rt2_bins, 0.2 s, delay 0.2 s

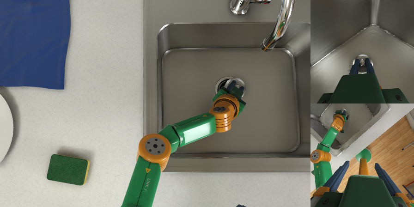R 274 56 1179, 0 0 -100, 0 -100 0, 80. L 563 248 794, 65 10 -76, 13 -99 -2, 19. Camera 235 265 1781, 11 12 -99, 70 -71 -1

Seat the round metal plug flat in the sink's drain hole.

0 128 128 128 128 128 128 0 127 130 125 128 128 128 254
